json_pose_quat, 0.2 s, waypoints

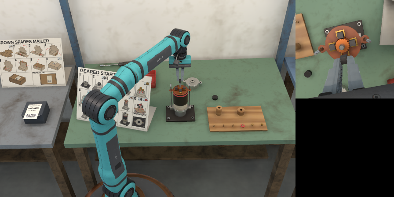R 307 -455 243, -16 6 -98, 36 93 0, 11. Base. Camera -961 81 1391, 71 -20 -68, -33 -94 -7
{"arm": {"position": [0.307, -0.455, 0.243], "rotation": [0.085, -0.184, -0.979, -0.016], "gripper": 0.011}, "base": [0.000, 0.000, 0.000]}

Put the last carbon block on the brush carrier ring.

{"arm": {"position": [0.307, -0.455, 0.230], "rotation": [0.084, -0.185, -0.979, -0.014], "gripper": 0.000}, "base": [0.001, 0.001, 0.000]}
